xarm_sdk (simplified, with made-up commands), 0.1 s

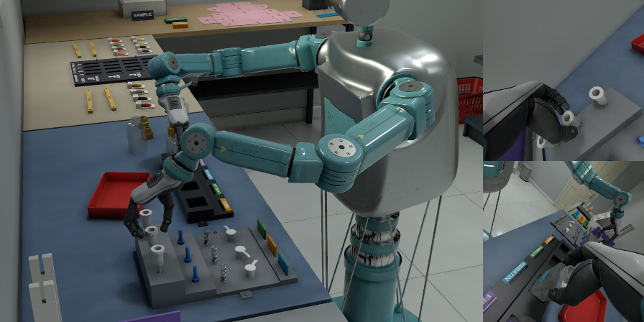R 553 -125 113, 0 0 -100, 0 100 0, 40, tips 15 18 124, 24 74 125, 7 74 125. L 703 289 121, 0 0 -100, -100 0 0, 35, tips 15 -21 124, 24 -71 125, 6 -71 125. Base. Camera 861 1461 839, -26 -86 -43, -96 29 0
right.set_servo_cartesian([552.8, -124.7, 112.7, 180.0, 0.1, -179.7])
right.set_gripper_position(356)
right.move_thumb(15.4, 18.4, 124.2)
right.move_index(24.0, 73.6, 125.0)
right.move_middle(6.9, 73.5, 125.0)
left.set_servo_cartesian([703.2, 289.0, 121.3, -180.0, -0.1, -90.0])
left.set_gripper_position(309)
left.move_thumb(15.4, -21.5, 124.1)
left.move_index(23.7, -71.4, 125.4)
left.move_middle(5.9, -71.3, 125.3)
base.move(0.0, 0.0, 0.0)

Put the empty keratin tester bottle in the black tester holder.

right.set_servo_cartesian([552.8, -124.7, 96.7, 180.0, 0.1, -179.7])
right.set_gripper_position(226)
right.move_thumb(17.3, 44.0, 118.0)
right.move_index(22.6, 60.5, 122.2)
right.move_middle(6.3, 60.3, 121.1)
left.set_servo_cartesian([703.3, 289.3, 121.5, -180.0, -0.1, -90.0])
left.set_gripper_position(311)
left.move_thumb(15.4, -21.0, 124.3)
left.move_index(23.8, -71.2, 125.5)
left.move_middle(5.9, -71.5, 125.3)
base.move(0.0, -0.1, 0.0)
